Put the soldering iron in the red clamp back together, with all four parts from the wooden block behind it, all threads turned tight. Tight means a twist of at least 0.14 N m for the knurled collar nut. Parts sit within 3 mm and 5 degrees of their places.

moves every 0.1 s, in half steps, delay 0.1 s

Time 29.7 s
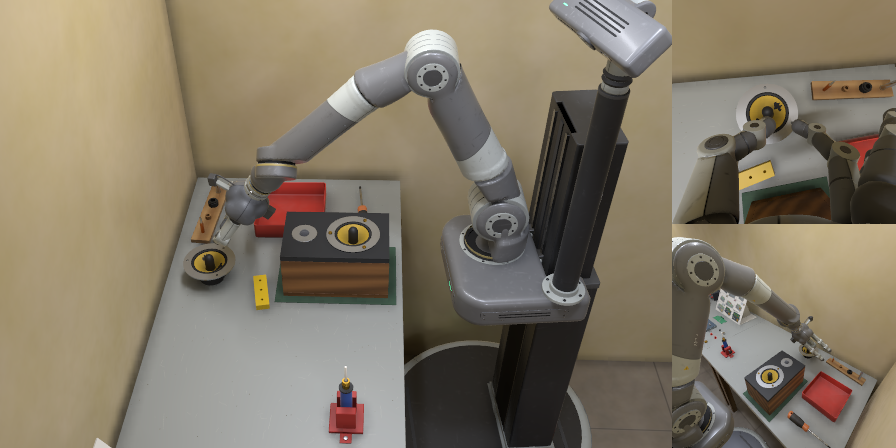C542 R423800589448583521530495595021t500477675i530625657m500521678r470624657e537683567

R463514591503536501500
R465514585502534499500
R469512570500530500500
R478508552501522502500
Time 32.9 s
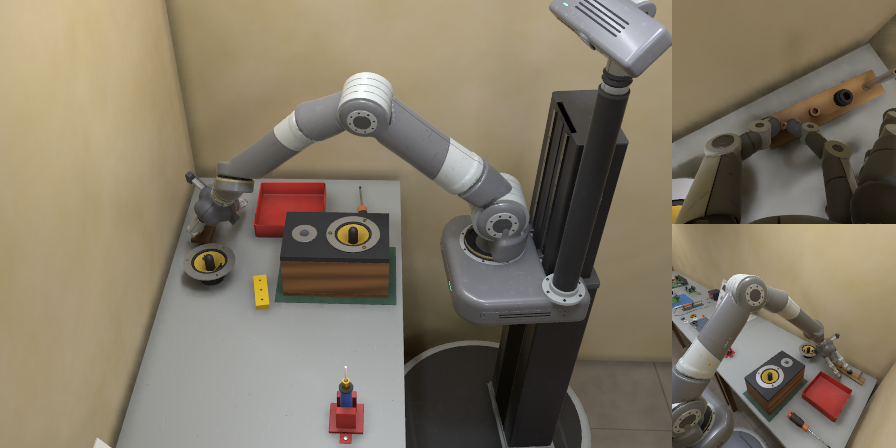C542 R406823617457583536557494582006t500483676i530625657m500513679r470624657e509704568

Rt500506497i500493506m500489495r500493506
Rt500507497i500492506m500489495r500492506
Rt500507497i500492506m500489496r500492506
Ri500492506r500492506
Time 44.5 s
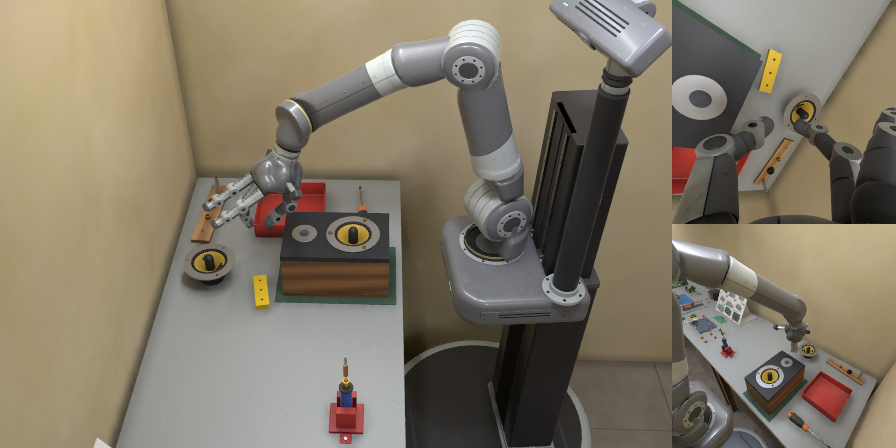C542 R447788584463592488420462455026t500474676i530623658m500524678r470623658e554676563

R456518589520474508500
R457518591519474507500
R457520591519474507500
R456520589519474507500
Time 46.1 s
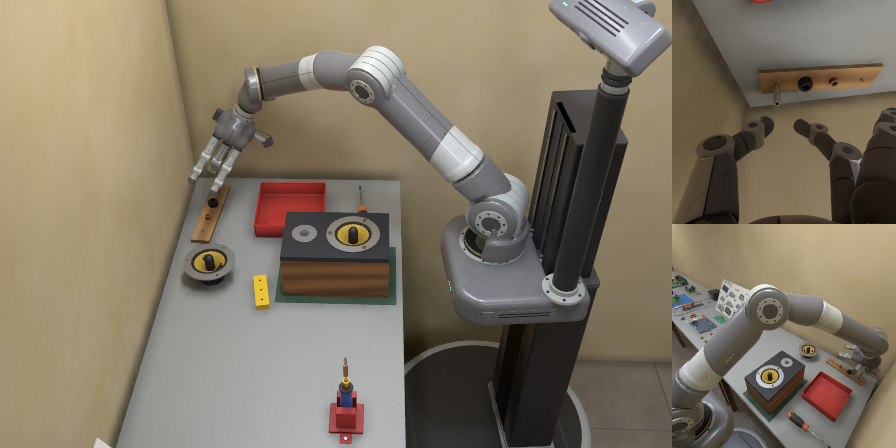C542 R411804659450587502483493402026t500474676i530623658m500524678r470623658e514706597

R497500504501498502500
R499498498501500502500
R500500500
hold
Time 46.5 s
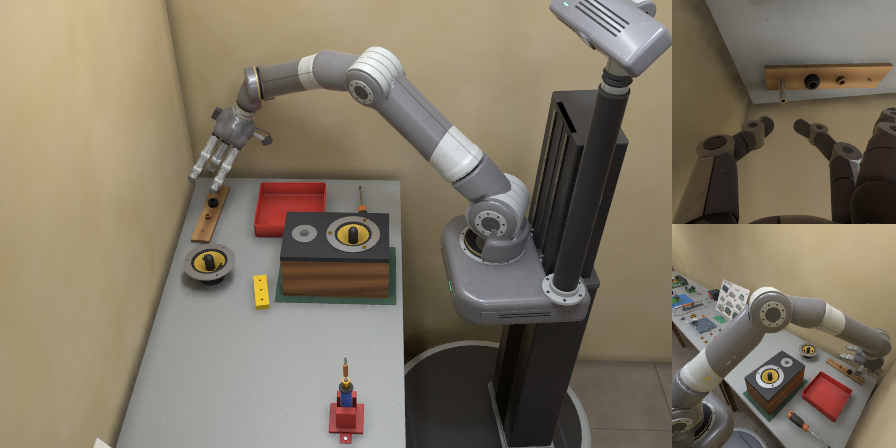C542 R411804659450586503483493402026t500474676i530623658m500524678r470623658e514706597

R500502500
R500516500
R499536498
R499550498
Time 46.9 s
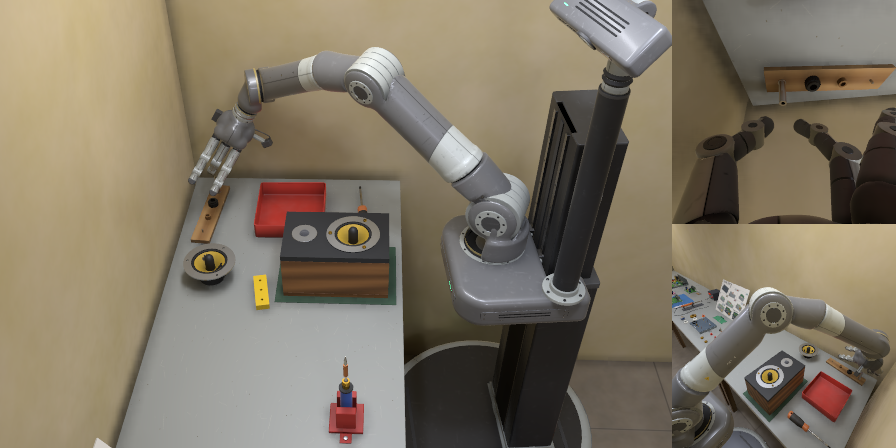C542 R411808659450586503483494402026t500474676i530623658m500524678r470623658e513707598

R499556498
R500552500
R500546500
R500534500
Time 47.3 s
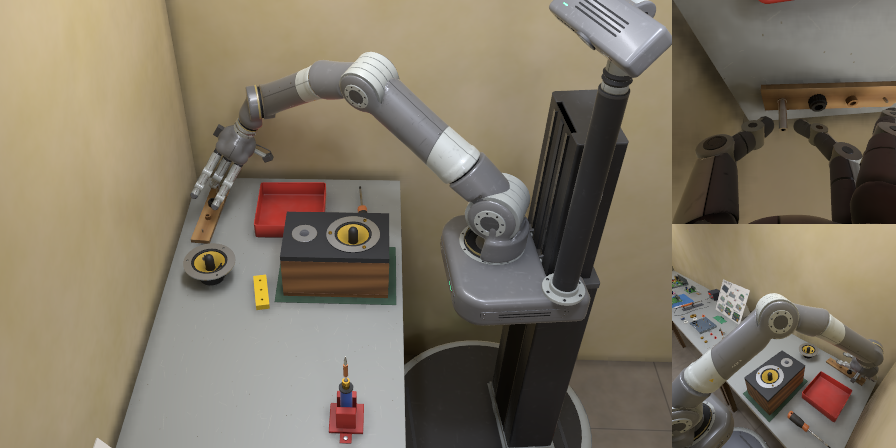C542 R411819659450586503483493402026t500474676i530623658m500524678r470623658e511712601

R502524499
R500510500
R500502500
hold
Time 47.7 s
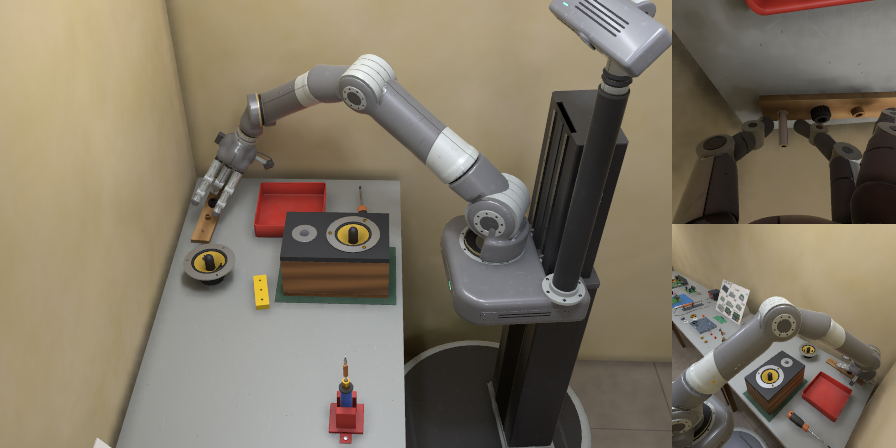C542 R411823659450586503483493402026t500474676i530623658m500524678r470623658e511713602

Rt500505500i500502498m500495500r500502498
hold
Rt500505500m500495500
Rt500505500i500502498m500495500r500502498
Rt500505500m500495500
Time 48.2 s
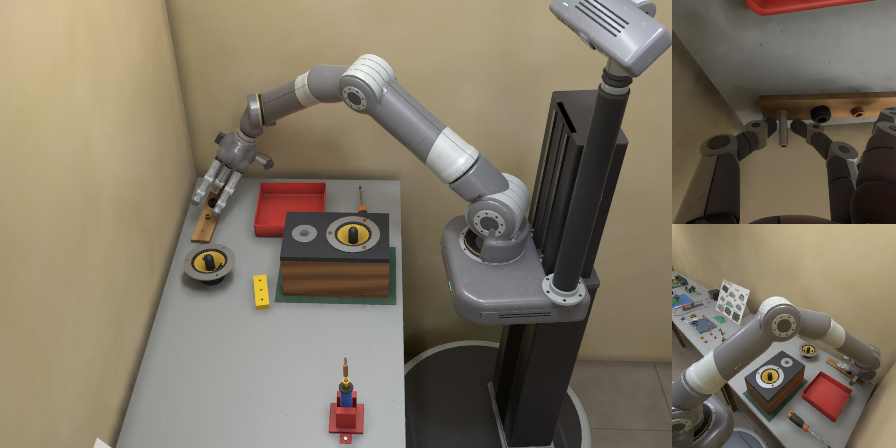C542 R411823659450586503483493402015t500480676i530622659m500518678r470622659e511713602

Rt500505500m500495500
Rt500505500m500495500
Rt500502499m500497499
Rt500504498i500501499m500493497r500501499
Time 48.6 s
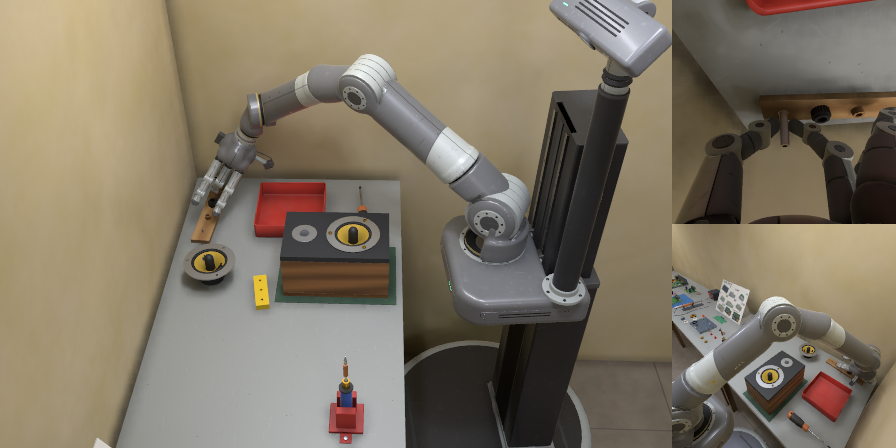C542 R411823659450586503483494402009t500483676i530622660m500515679r470622660e511713602

Rt500507497i500497503m500489495r500497502
Ri500493506m500488495r500493506
Rt500508497i500492507m500488495r500492506
Ri500492506r500494504
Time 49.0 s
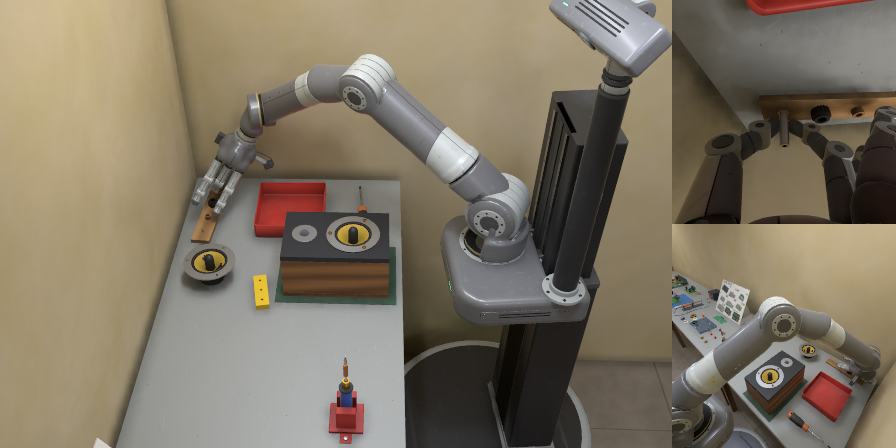C542 R411823659450586503483493402007t500483676i530616665m500514678r470614666e511713602

Ri500494505r500496503
Rr500494504
R500492500
R500476500i500497502r500498501
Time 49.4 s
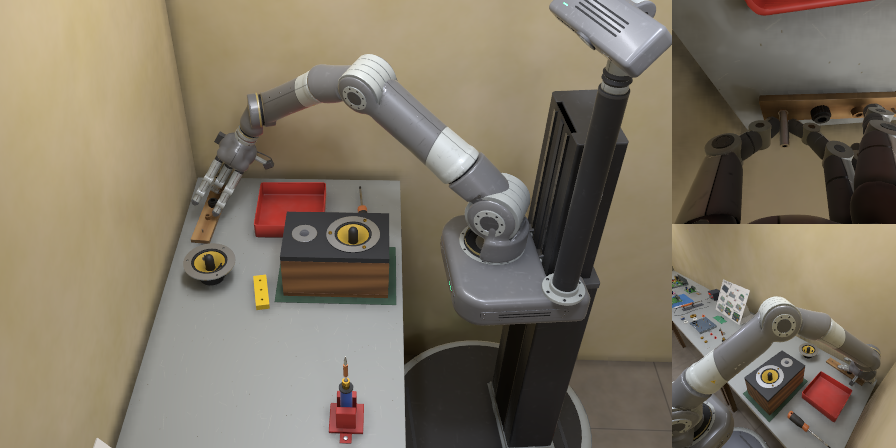C542 R411822659450586503483493402007t500483676i530609670m500514678r470607671e511713602

R503456496500498500500i500495503r500498501e508482483
R504438489
R510438464500494500500r500497502
R521452432500490500500i500498501r500497502
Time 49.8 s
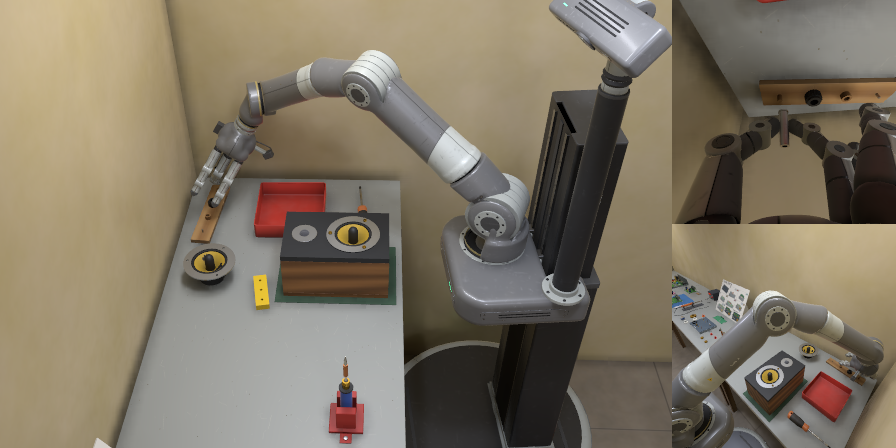C542 R412810655449586502486494401007t500483676i530604672m500514678r470605672e514706597

R530468410500486500500
R531474401499484498500i500497501r500499500
R531476403499484498500
R531476403499482498500i500497501e538458460
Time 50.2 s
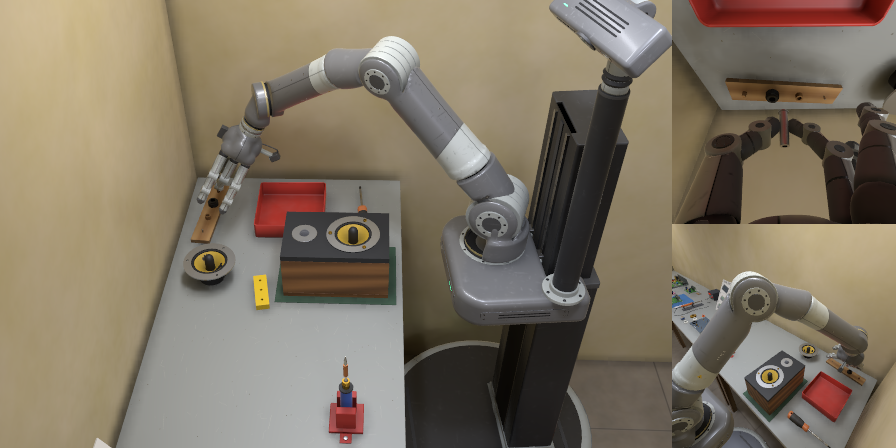C542 R418804634449586496497494400007t500483676i530601674m500514678r470602673e524694589

R531476403499484498500i500496502r500497501
R531476401499484498500i500495502r500496502
R531478403499484498500
R531476403500484500500i500497501r500496502
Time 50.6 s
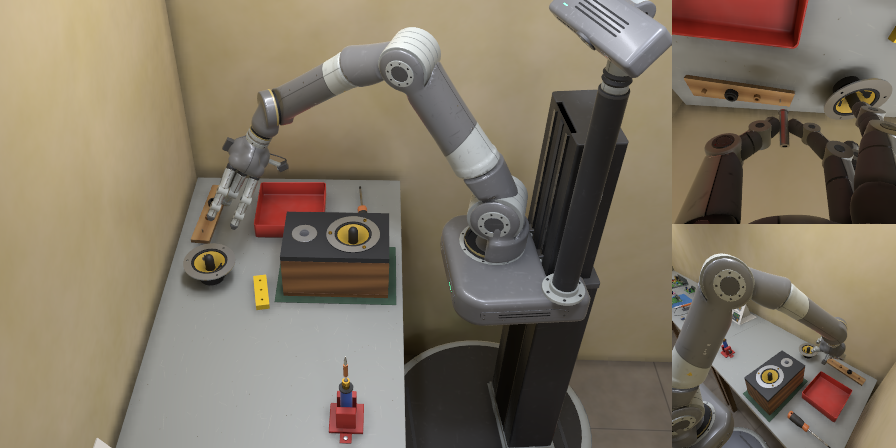C542 R425799613450586490509494401007t500483676i530596676m500514678r470599675e533686581

R533476402500484500500
R536476403499482498500
R535478406499482498500
R537478405497484499500
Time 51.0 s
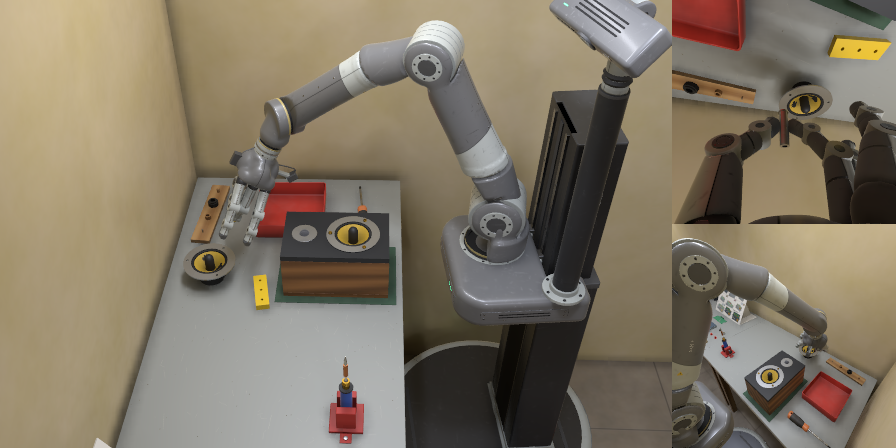C542 R433794591452586484522494403007t500483676i530594676m500514678r470596676e544680574

R539476406497486499500
R540476408499484498500
R542478407499484498500
R542478407499484498500
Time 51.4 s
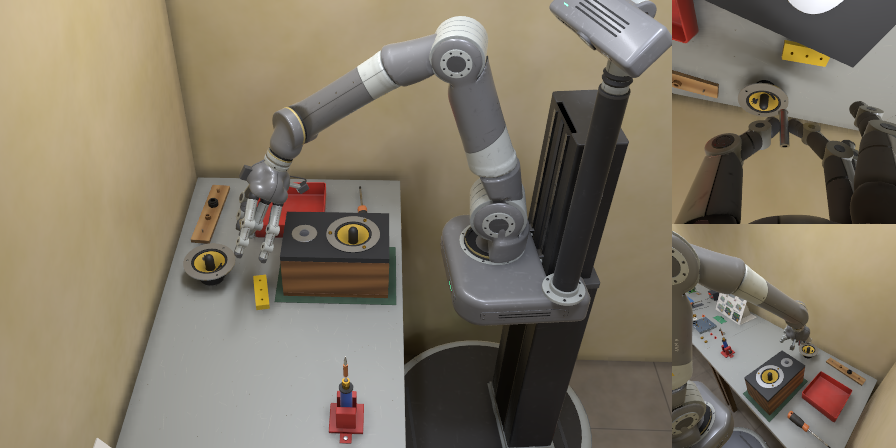C542 R442789570454586479533494406007t500483676i530594676m500514678r470596676e555676569

R545476408500484500500
R546478410500484500500
R547478409499486498500
R548478411499486498500
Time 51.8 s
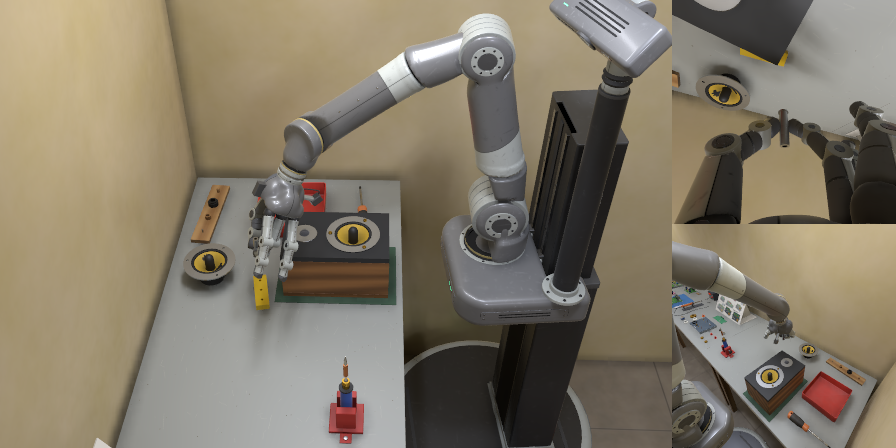C542 R452784550457586474543494410007t500483676i530594676m500514678r470596676e567673566

R551478412499484498500
R554478413497484499500
R554478413498486501500
R555478412500486500500
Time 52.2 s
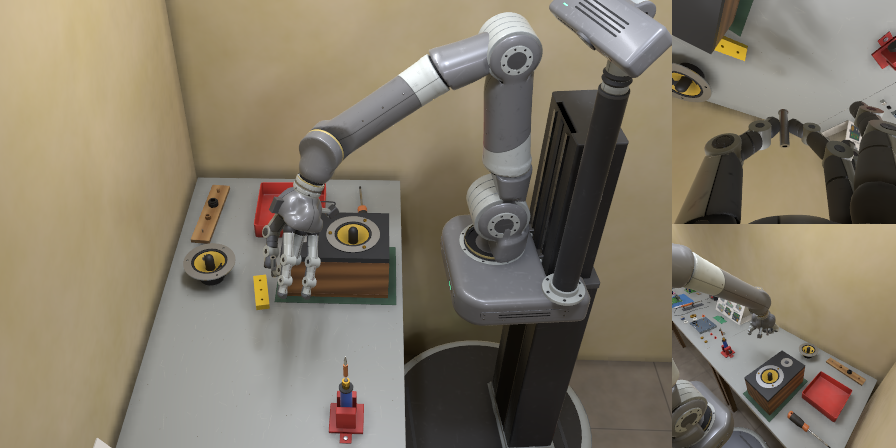C542 R464779530460586469553494415007t500483676i530594676m500514678r470596676e577672565

R555478414499484498500
R555480414499484498500
R555480414499486498500
R556478413500486500500
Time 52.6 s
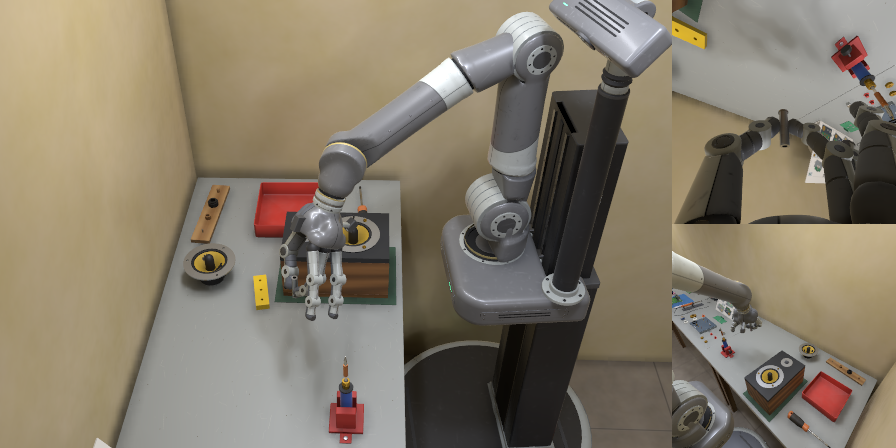C542 R476774510464587465562494422007t500483676i530594676m500514678r470596676e585672565

R555478414500486500500
R555478414499484498500
R556478413497484499500
R555480414498486501500
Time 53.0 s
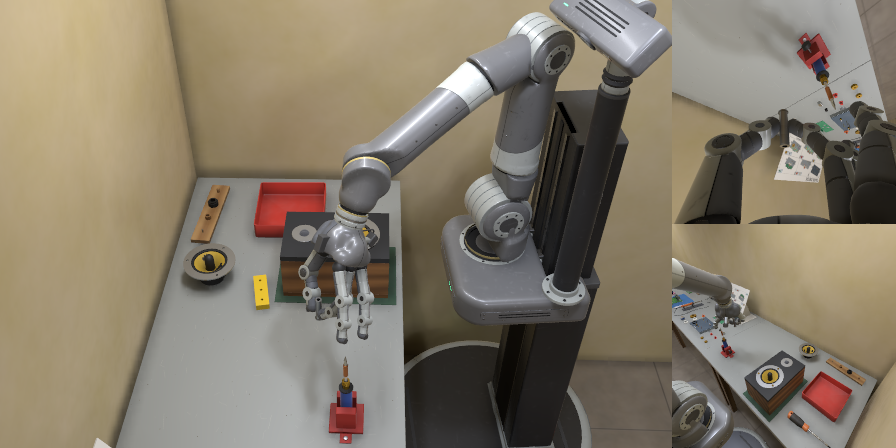C542 R489769491468586461570494429007t500483676i530594676m500514678r470596676e589672565

R551488421500488500500
R542502434499488498500
R528518456
R513530481498496501500
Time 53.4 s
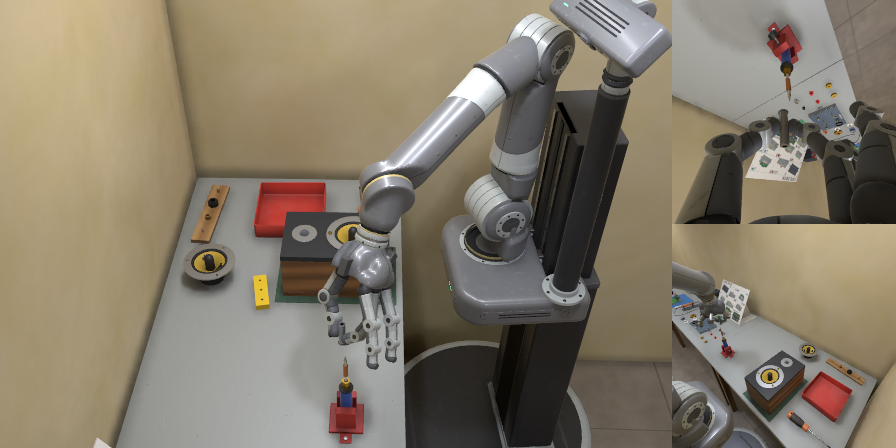C542 R498770477471587459575494434007t500483676i530594676m500514678r470596676e588672564

R505528496
hold
hold
hold
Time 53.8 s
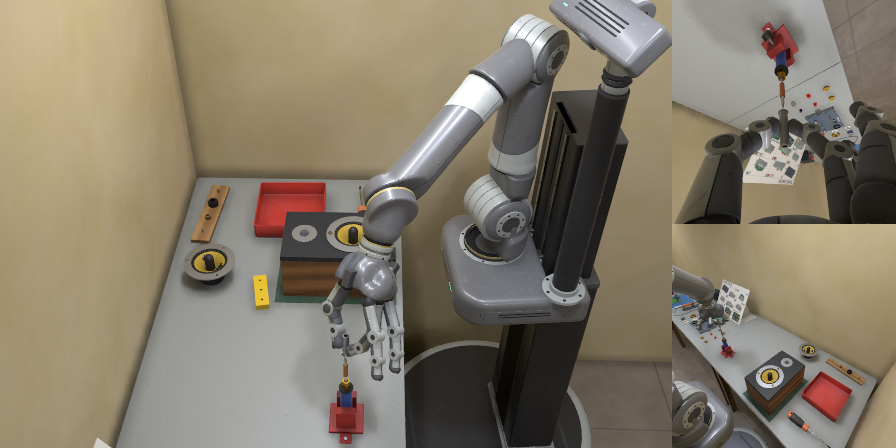C542 R498773476471586458576494435007t500483676i530594676m500514678r470596676e586672563

R500500500
R500504500
R498506501
R498514501
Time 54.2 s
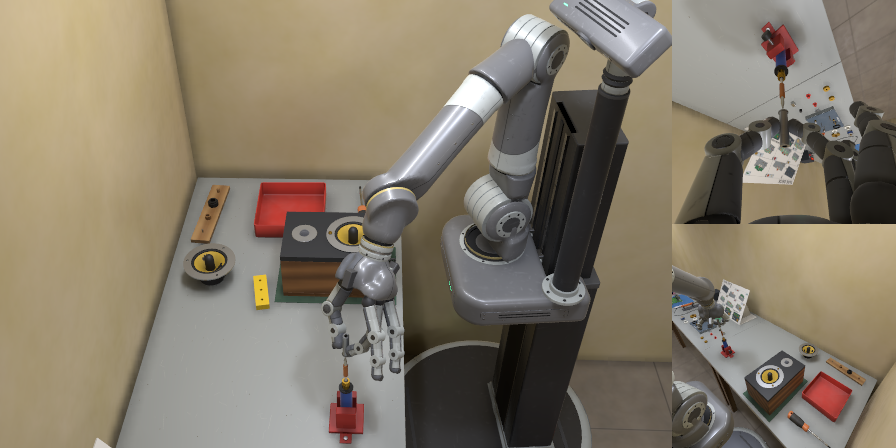C542 R498774476471586458576494435007t500483676i530594676m500514678r470596676e586672563

R501524502
R500530500
R500528500
R500522500
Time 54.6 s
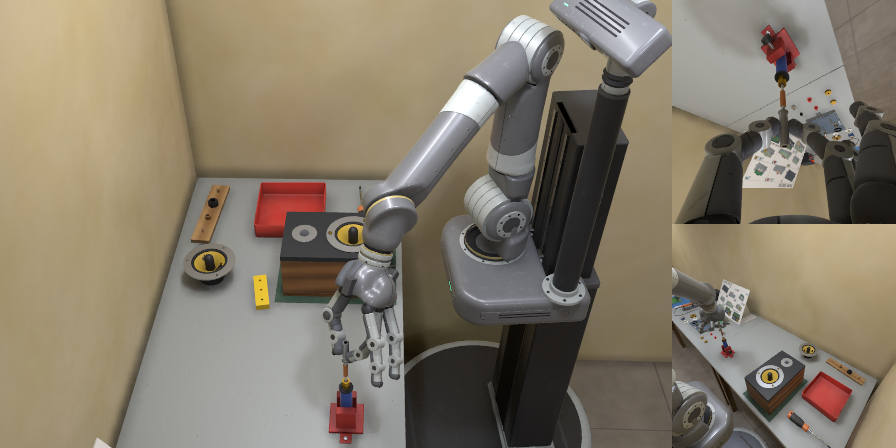C542 R498780476471586458576494435007t500483676i530594676m500514678r470596676e582672562

R501516502
R501510502
R500504500
hold
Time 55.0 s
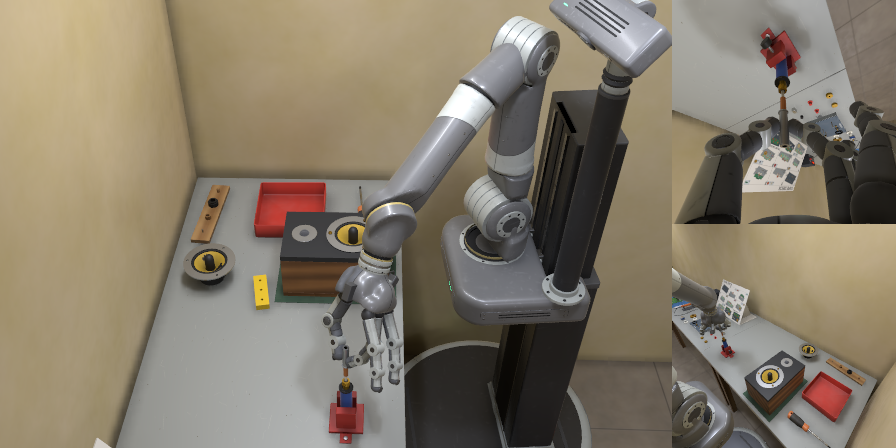C542 R498782476471586458576494435007t500483676i530594676m500514678r470596676e581672562

hold
hold
R500514500
R500526500
R500534500
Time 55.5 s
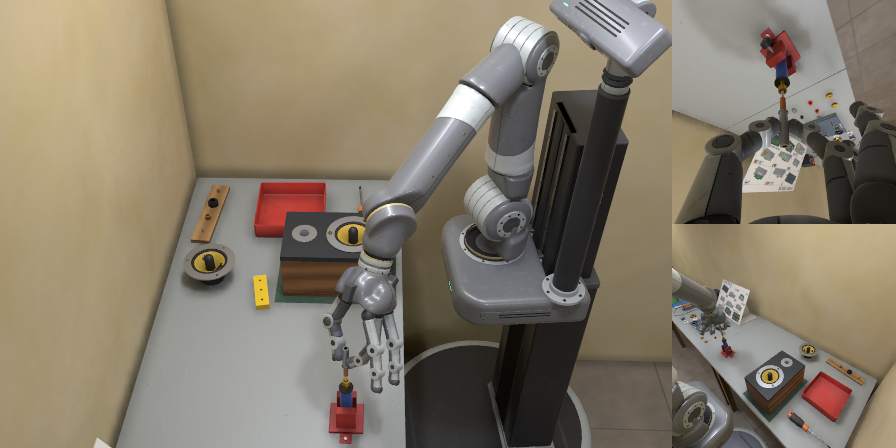C542 R498784476471586458576494435007t500483676i530594676m500514678r470596676e579672561

R500534500
R501532502
R500526500
R500518500
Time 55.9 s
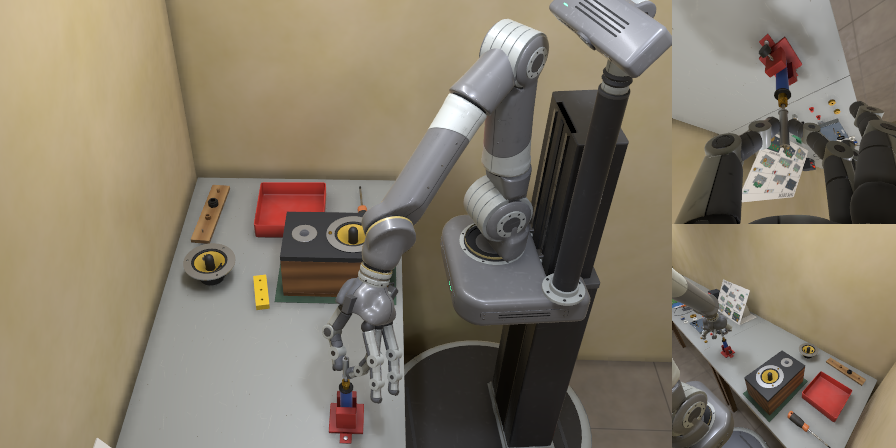C542 R498791476471586458576494435007t500483676i530594676m500514678r470596676e574673559

R500512500
R500506500
hold
hold
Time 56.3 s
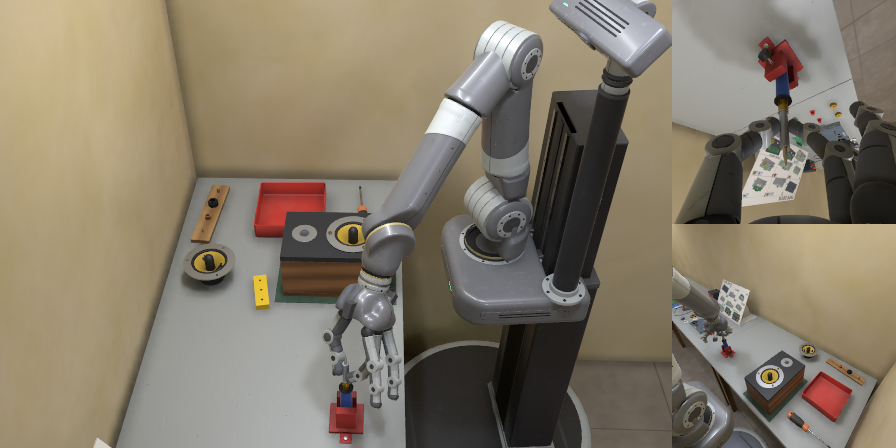C542 R498793476471586458576494435007t500483676i530594676m500514678r470596676e573673559

Rt500506498m500492497r500499500
Rt500502499m500497499
Rt500499500m500501500r500501500
Rt500498500m500502500r500501500
Rt500496500m500503500
Rt500495500m500504500
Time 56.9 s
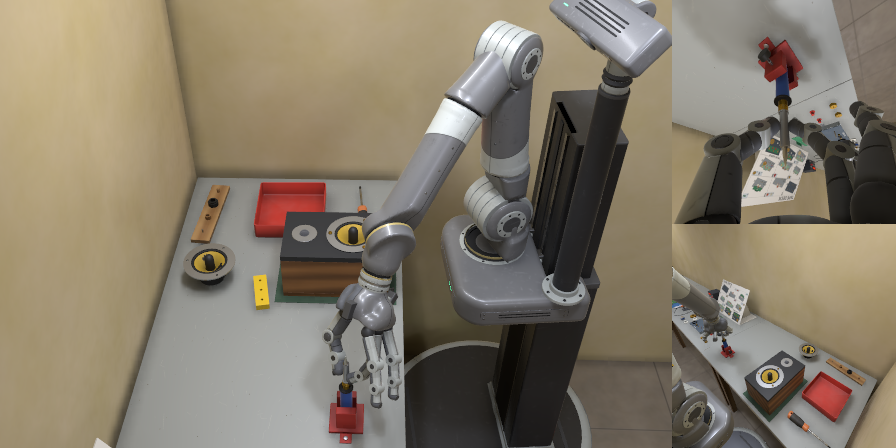C542 R498794476471586458576494435011t500482676i530594676m500516678r470596676e573673559

Rt500495500i500514493m500505500r500514492
Ri500520489r500517490
Ri500522486r500516490
Ri500516489r500515489
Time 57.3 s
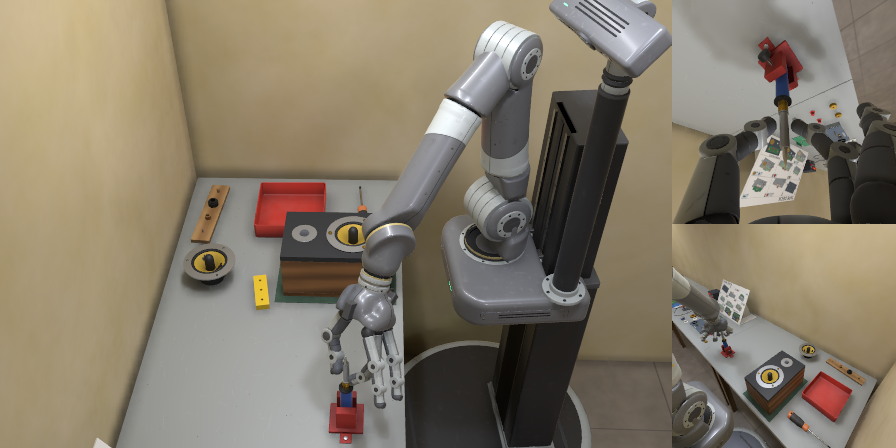C542 R498794476471586458576494435021t500477676i530610668m500521678r470610669e573673559

Ri500511492r500512491
Ri500506495r500508493
Rr500504496
Ri500502498
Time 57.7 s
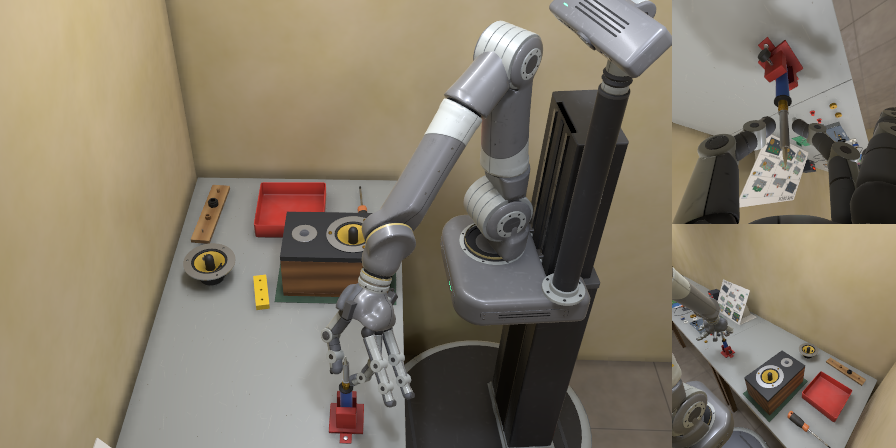C542 R498794476471586458576494435021t500476676i530622659m500521678r470623659e573673559

Ri500504497
R501496502t500496500m500504500
R501480502t500492500i500502498m500508500
R501458502
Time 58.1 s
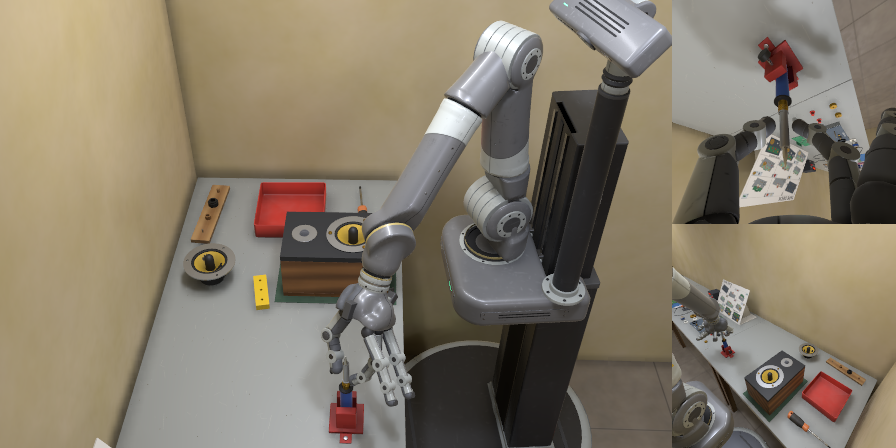C542 R498793476471586458576494435025t500475676i530624657m500523678r470624657e575673559

R496430506
R490416516501502497500
R475434545502506495500
R459466573504512494500
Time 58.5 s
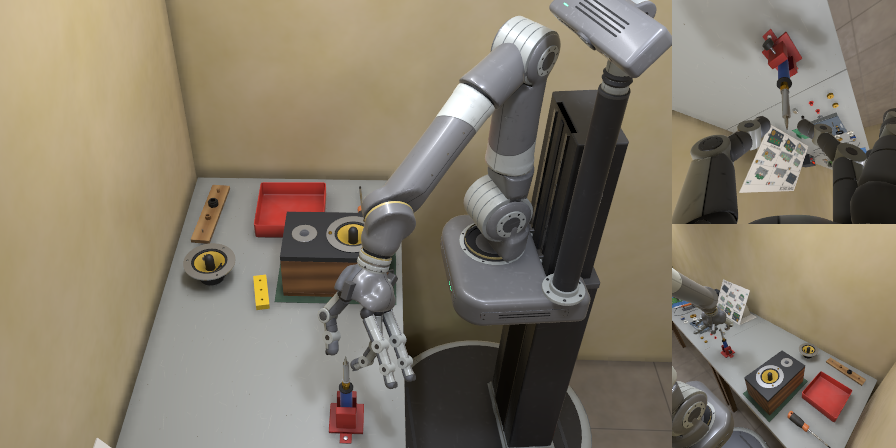C542 R497778479472587459575493434037t500469676i530625657m500529678r470624657e585672563

R449494588504514494500
R448510591504514494500
R449518593506514493500
R449518593506514493500
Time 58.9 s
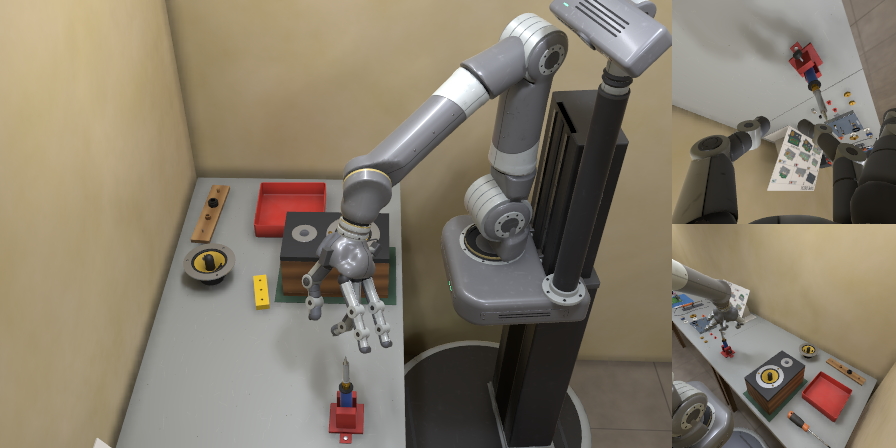C542 R486777498472589464568491427037t500469676i530625657m500529678r470624657e584672564

R451516592506514493500
R451518592506516493500
R449518593504516494500
R449516593504514494500
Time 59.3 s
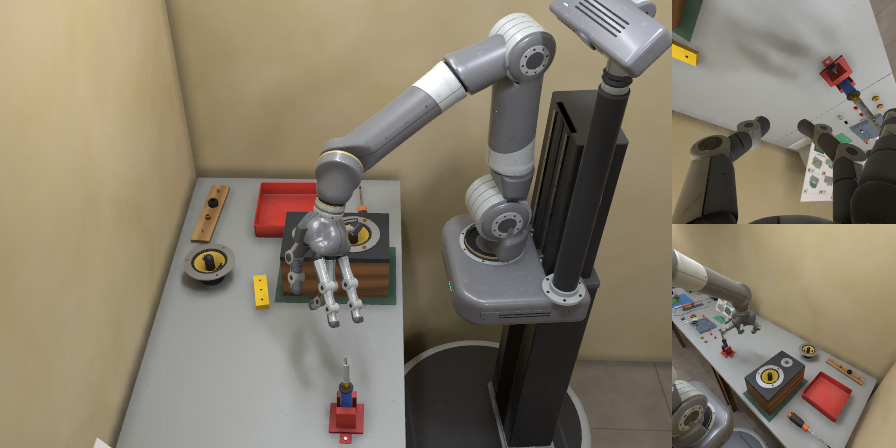C542 R475781519474591469559490420037t500469676i530625657m500529678r470624657e577672564

R451516592506514493500
R451516592506514493500
R450518590506514493500
R449518593506514495500
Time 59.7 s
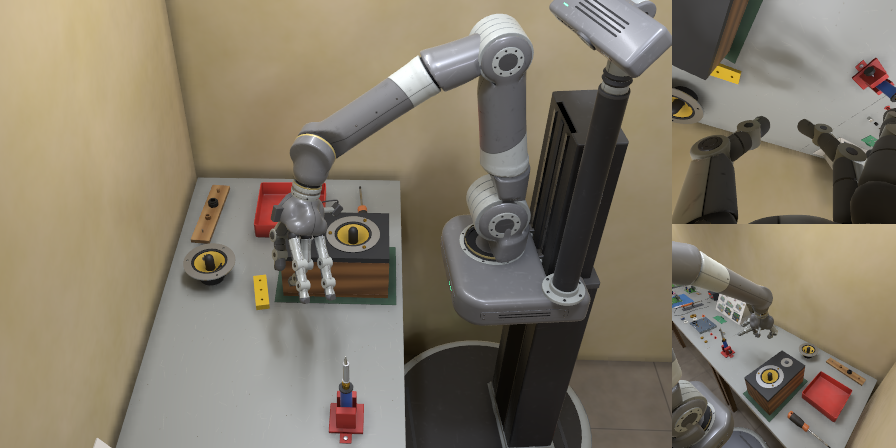C542 R464785540476594475550489414037t500469676i530625657m500529678r470624657e566673565

R449516593505514496500
R451516592504514494500
R448516591506514493500
R448516591506514493500
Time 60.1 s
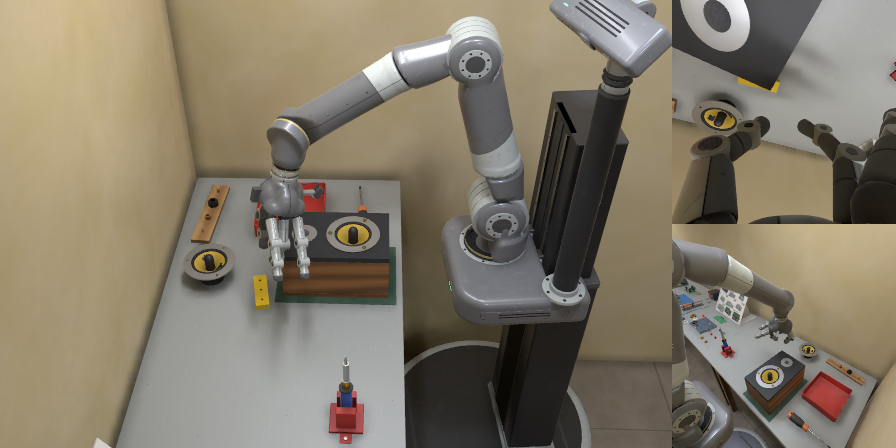C542 R453788560479596480540490409037t500469676i530625657m500529678r470624657e553676568

R451516592505516496500
R451516592505514496500
R450516590504514494500
R450518590506514493500
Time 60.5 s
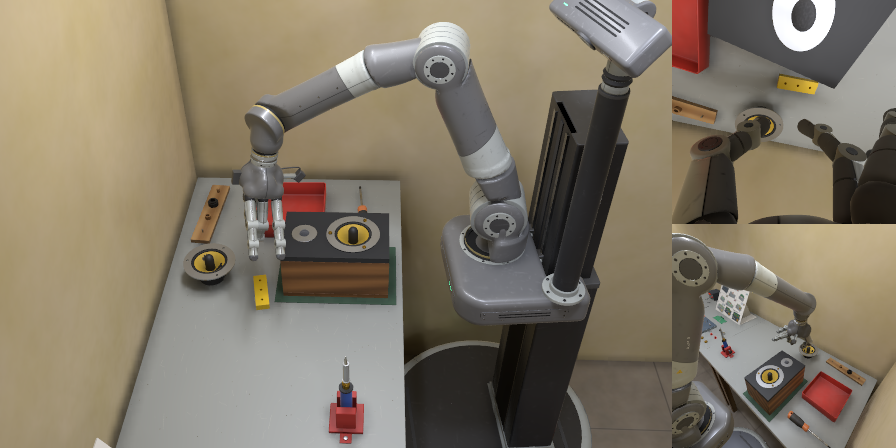C542 R442792581482597485529491405037t500469676i530625657m500529678r470624657e539682572

R451518592506514495500
R451516592505514496500
R449516593505514496500
R449516593504514494500
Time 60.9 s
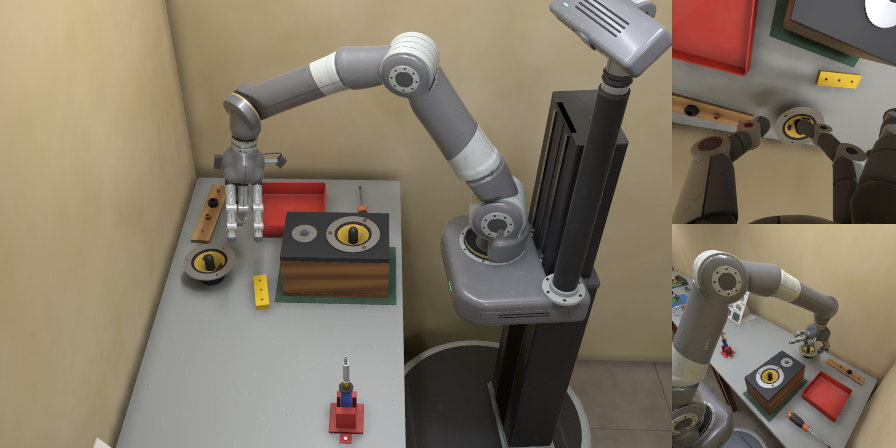C542 R431796602485598490518492402037t500469676i530625657m500529678r470624657e525691579

R450516590504514494500
R450518590506514495500e438562527
R450518590506514495500e438570532
R449516588505514496500e441578539
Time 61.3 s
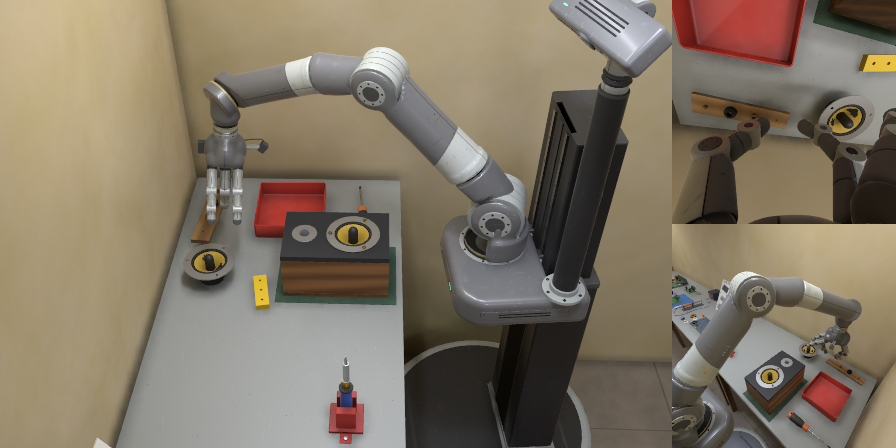C542 R420799622490599494507495400037t500469676i530625657m500529678r470624657e511705587

R454516584505512496500
R458514575505510496500
R467510560504510498500
R473508546502508499500
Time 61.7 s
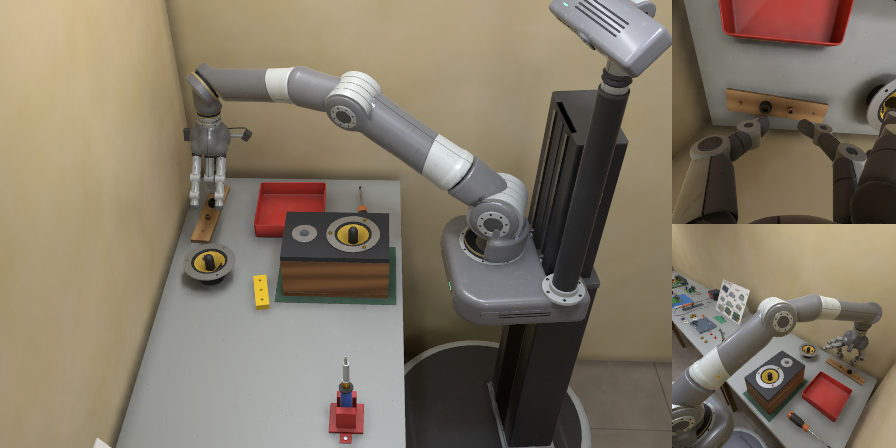C542 R411803640495600497498497400037t500469676i530625657m500529678r470624657e501724596

R485502529
R492502511503500501500
hold
hold
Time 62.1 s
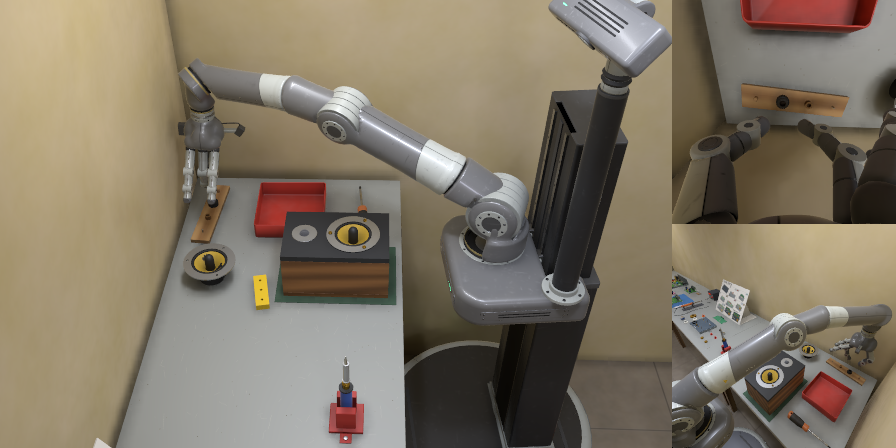C542 R408804645495600498496498400037t500469676i530625657m500529678r470624657e498731599

R500502500
R501518502
R500536500
R500558500
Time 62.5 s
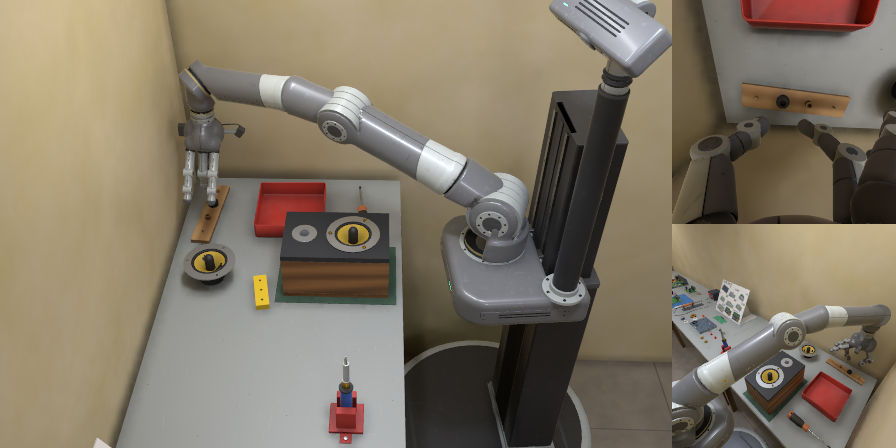C542 R408806645495600499496498400037t500469676i530625657m500529678r470624657e498731599

R500568500
R500562500
R500550500
R500534500
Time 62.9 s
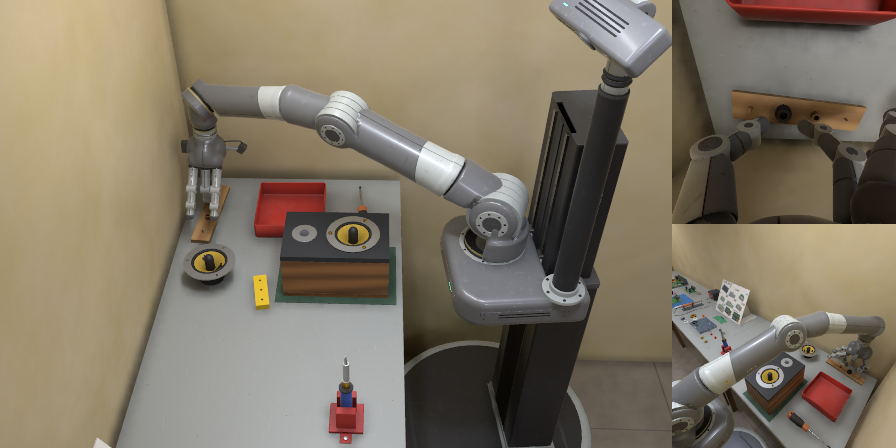C542 R408820645495600499496498400037t500469676i530625657m500529678r470624657e497734600

R500524500
R500512500
hold
hold
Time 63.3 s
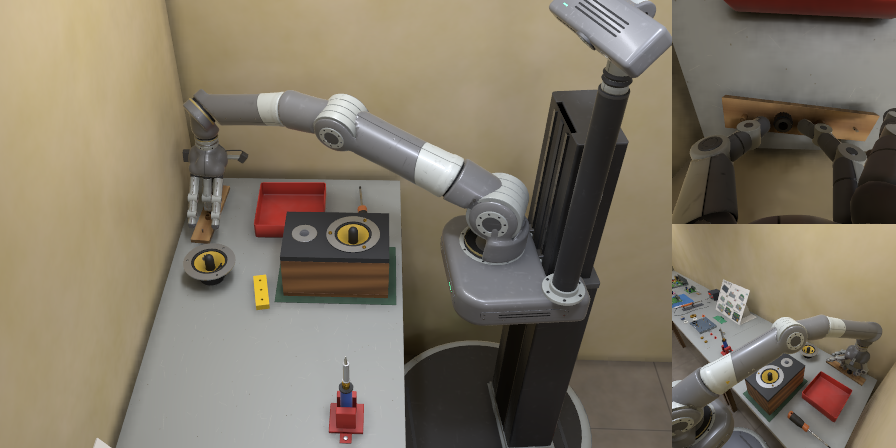C542 R408824645495600499496498400037t500469676i530625657m500529678r470624657e497735600

Rt500504500m500495500
Rt500505500
Rt500505500m500495500
Rt500505500m500495500
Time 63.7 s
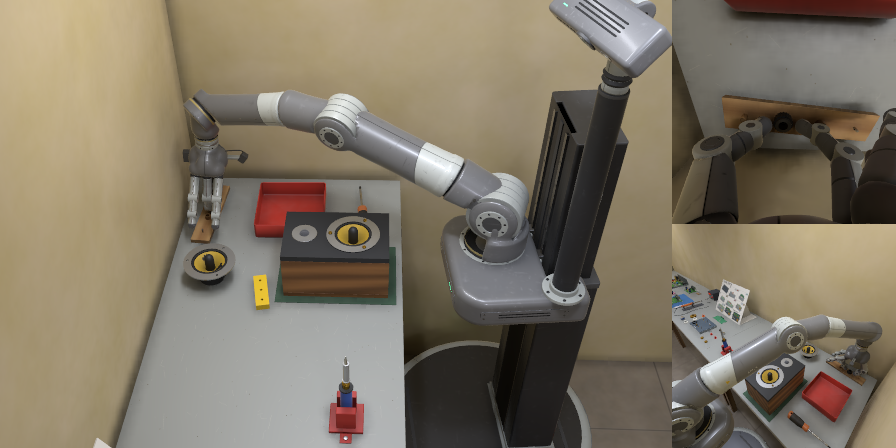C542 R408824645495600499496498400029t500473676i530625657m500525678r470624657e497735600

Rt500505500m500495500
Rt500505500m500495500
Rt500501500m500497499
Rt500504498i500496503m500492497r500497503
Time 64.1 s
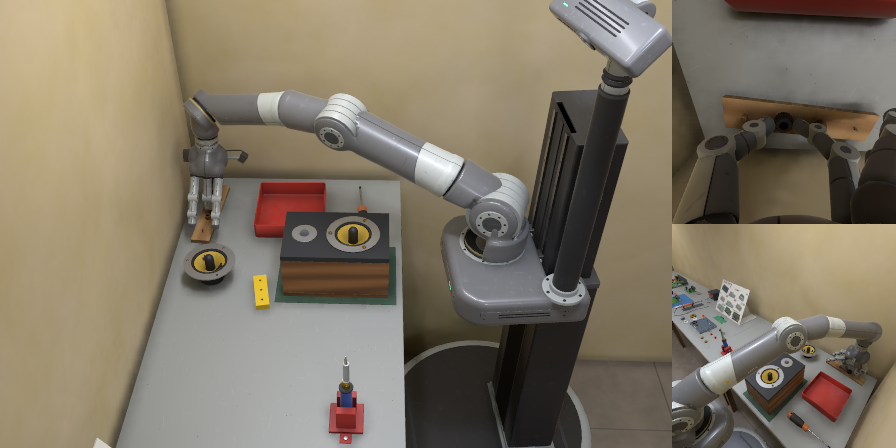C542 R408824645495600499496498400023t500476676i530625657m500522679r470624657e497735600

Rt500506497i500493506m500488495r500494505
Rt500507497i500493506r500492506
Rt500508497i500492506m500488496r500492506
Ri500492506r500492506
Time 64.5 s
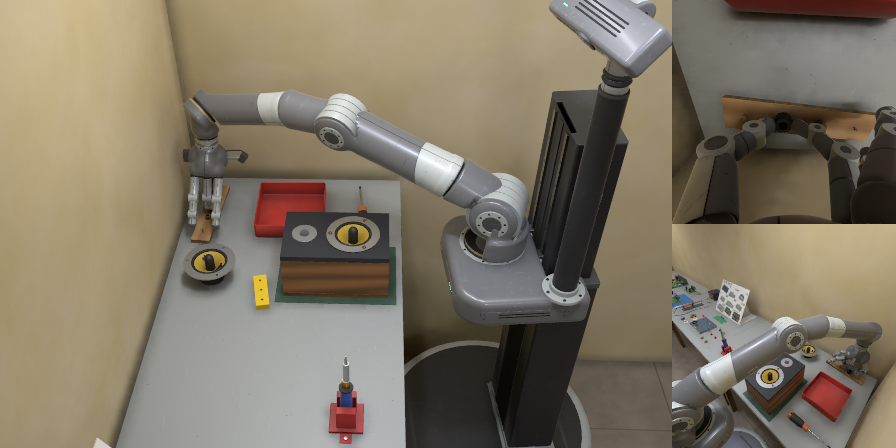C542 R408824645495600499496498400021t500476675i530617664m500520678r470616663e497735600

Rt500508498i500492506r500492505
Ri500492505r500492505
Ri500492505r500492505
R500498500i500492505r500493504
